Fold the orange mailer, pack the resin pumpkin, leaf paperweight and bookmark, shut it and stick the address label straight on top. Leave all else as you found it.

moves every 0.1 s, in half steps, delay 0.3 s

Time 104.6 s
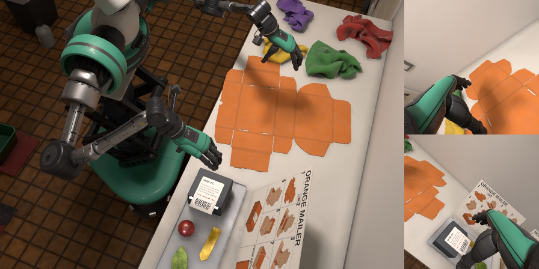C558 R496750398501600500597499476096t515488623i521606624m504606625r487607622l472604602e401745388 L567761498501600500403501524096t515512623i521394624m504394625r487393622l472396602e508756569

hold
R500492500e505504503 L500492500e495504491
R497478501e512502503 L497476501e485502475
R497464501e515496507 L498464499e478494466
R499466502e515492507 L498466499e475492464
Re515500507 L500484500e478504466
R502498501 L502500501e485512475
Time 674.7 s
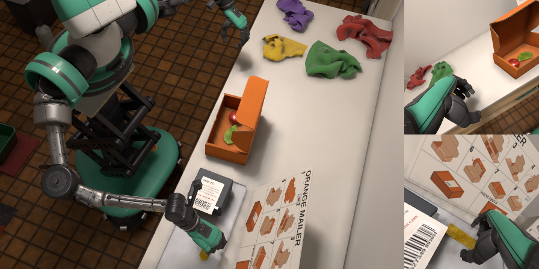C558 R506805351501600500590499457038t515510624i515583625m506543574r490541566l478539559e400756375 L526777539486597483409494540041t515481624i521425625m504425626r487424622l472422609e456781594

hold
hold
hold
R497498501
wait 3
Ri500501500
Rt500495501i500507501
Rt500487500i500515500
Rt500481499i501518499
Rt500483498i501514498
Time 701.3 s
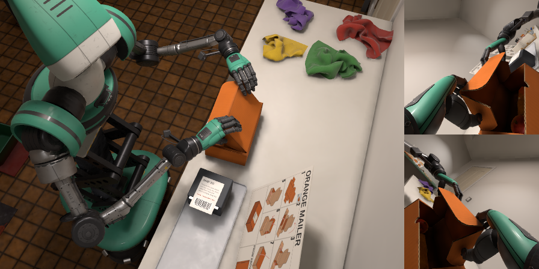C558 R520778435572563529542427553053t515513625i521582625m504580625r488581622l472583609e416783352 L535778480543563436496572569052t515487624i521419625m504420626r487419622l472417609e441795540

R503504499i501496500
R503504499t501501499i501496499
Ri501495499 L500500500
hold
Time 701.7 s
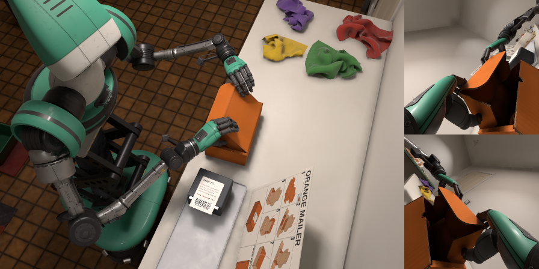C558 R520780435576558528537425555053t515513625i521581626m504580625r488581622l472583609e412786354 L534780480548559435500574567052t515487624i521419625m504420626r487419622l472417609e437798536

hold
Ri500496500
hold
Rt500501501
R494494493t500500501i499498501m500495500r500495500l500494500
R480474477i499499501
R461450475m500495500r500495500l500495500
R439430489t500504500i500498500m500500499r500497500
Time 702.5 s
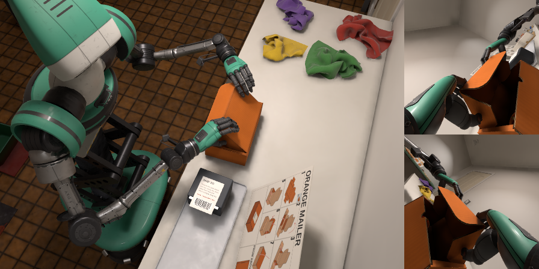C558 R520780435576559528537425555052t515513624i522581625m504580625r488581622l472583609e412787354 L534780480547559435500574567052t515487624i521419625m504420626r487419622l472417609e437797536

R431422512500502500500t500509499i500496499m500500499 Lt500501500i501501500
R436428532501504503500t500504500i500495500m500499500
R455446539504510506500t500501500i500498500m500499501
R482474534509520513500t500504499i500496499m500497500
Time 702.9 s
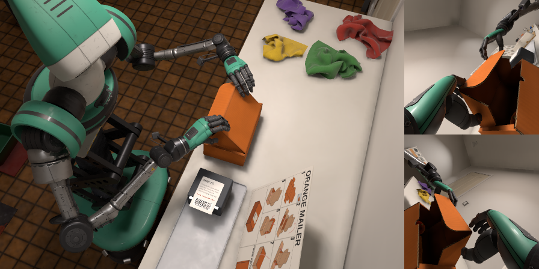C558 R510770432576559527538426555047t515515625i521579626m504576625r488575622l472576609e408783349 L535780480547559435500574567052t515486624i520419625m504420626r487419622l472417609e437797536

R500492524512530517500t500501500i500498500m499500500
R508500521513532519500t500505500i500497500m500499500e526548587 Lt500499500i500502501
R508502521513532519500t500499500i500501500e528538586 L500500500501500498500
R508502521513532519500t500499500e529530589
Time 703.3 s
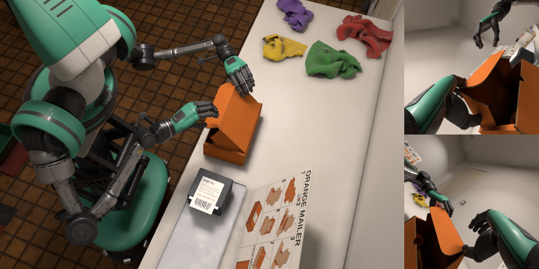C558 R503761439575563522548426548038t515521624i521574625m504574625r488575622l472576609e409789356 L535780480547559435500574567052t515487624i521419625m504420626r487419622l472417609e437797536

R508502521513534519500e529524589 Li500502500
R508502521511534518500e540506571
R508502521511532518500e554490549
R509502519513532519500e564476534 Lt501499500i500502499
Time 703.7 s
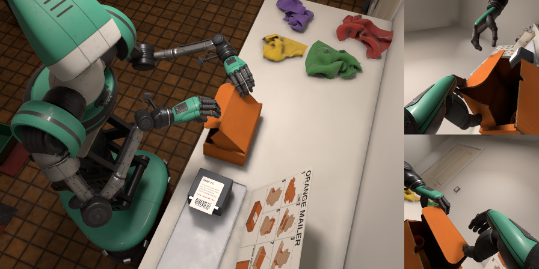C558 R504762443569571513566430527038t515521624i521574625m504573625r488575622l472576609e414797374 L534780480548559435501574567052t515487624i521419626m504420626r487419622l472417609e437797537

R509502519512532521500e567468531
R509502519513532519500e557472544
R509502519511532518500e543480560
R508504521512532521500e543476560 Li500501500
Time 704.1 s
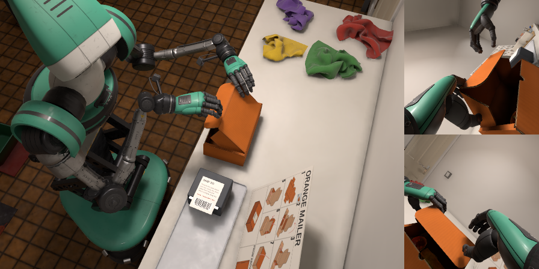C558 R506763446561579504579439504038t515520624i521574625m504573625r488575622l472576609e424796385 L535780480548559435501574567052t515487624i521420625m504420626r487419622l472417609e437798537

R514506526509528518500e549464541
R529518538506520511500e551458519
R540528536504510506500e541460502
R540532519e528470482
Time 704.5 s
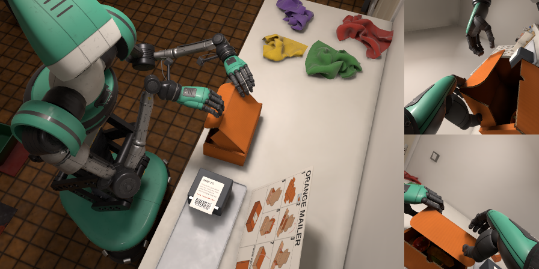C558 R507764450550587500585451480038t515520624i521574625m504573625r488575622l472576609e434791395 L535780480548559435501574567052t515487624i521420625m504420626r487419622l472417609e437797537

R535532496e516480466
R532534488e509488467
R527528489e502496477
Li500501501
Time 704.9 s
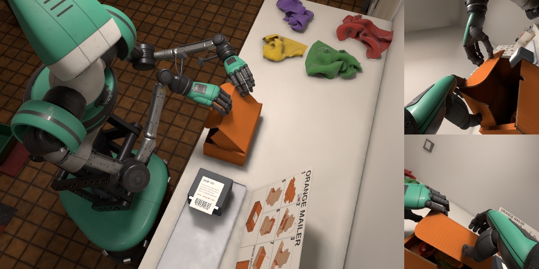C558 R515770456546589498585455473039t515520624i521574625m504573625r488575622l472576609e443783397 L535780480548559435501574567052t515487624i521420625m504420626r487419622l472417609e437797536

R505506498
Rt499500500 Lt500499500
hold
hold
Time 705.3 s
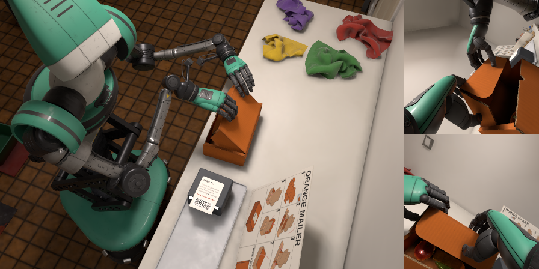C558 R519774454546589498585455473039t516520624i521574625m504573625r488575622l472576609e444782392 L535780480548559435501574567052t515487624i521420626m504420626r487419622l472417609e437798536

hold
Rt499500501 Li501501499
hold
Li500500499
Rt499501500
hold
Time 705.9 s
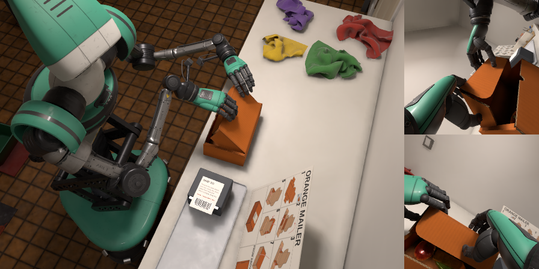C558 R519774454546589499585455473039t515520625i521574625m504573625r488575622l472576609e444782392 L535780480548559435501574567051t515487624i521421625m504420626r487419622l472417609e437798536

L503488517499502502500
L506474538499504502500
L506460562t499500500i500500501
R500502500 L501454573t500501500e512476536
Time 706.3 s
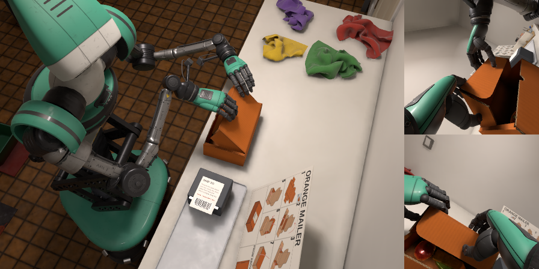C558 R519774454546589499585455473039t515520625i521574625m504573625r488575622l472576609e444782392 L534780480548559435501574567051t515487624i521420625m504420626r487419622l472417609e437798536

R490512502496502489500t499500499 L496450580e506474540
R476524504493504477500t499499499 L491450577
R470534508490504469500 L493464554
R471538506488502468500i500499500 L496484522
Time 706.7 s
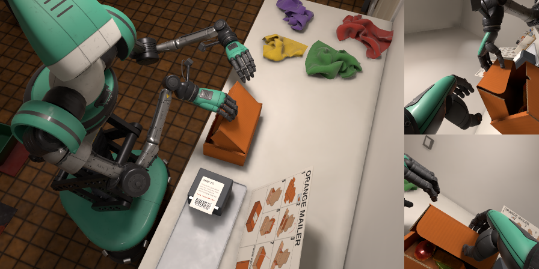C558 R519774454546589498585455473039t515520625i521574625m504574625r488575622l472576609e444782392 L535772493546559434501574567051t515486624i521420626m504420626r487419622l472417609e440794541

R477540507490500469500
R480540506490500469500
R484540506490500469500
R485538504491500472500t500500501m499498499
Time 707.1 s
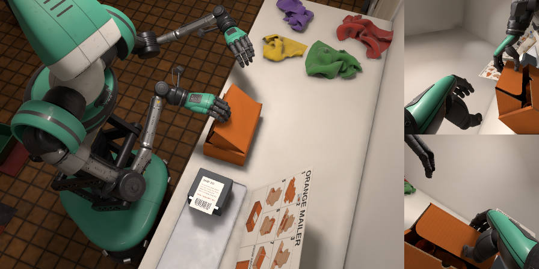C558 R514781455563577491573437476041t515519624i521575625m504575626r488575622l472576609e440786389 L534766502546559434501574567052t515487624i521420626m504420626r487419622l472417609e440791546

R489526504496500494500i501498501e495504496
R493510506504500520500e501500507
R496500505508502535500t500501500m500497499e505500518
R496500505511502538500
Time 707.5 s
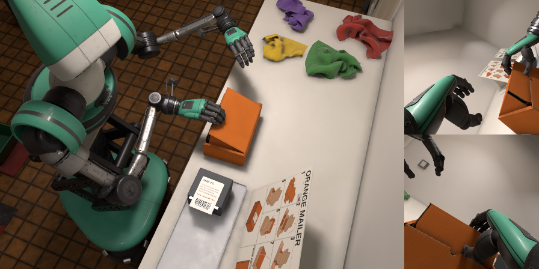C558 R511788456577562487560422480041t515519624i521574625m504575625r488575622l472576609e436788386 L534766502546559434501574567052t515487624i521420626m504420626r487419622l472417609e440791546

R496502505511502538500i500498499
R496504505511502538500
R493514506509500533500i499499499m501497500
R494526504509500528500i499500500
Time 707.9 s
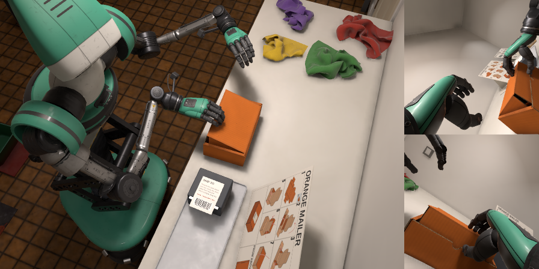C558 R510789457561579491575439475039t515520625i522574626m503574625r488575622l472576609e436789388 L534766502546559434501574567052t515487624i521420626m504420626r487419622l472417609e440791546

R495530502508500521500i500501500
R497530501505500518500
R498520499i500501500
hold
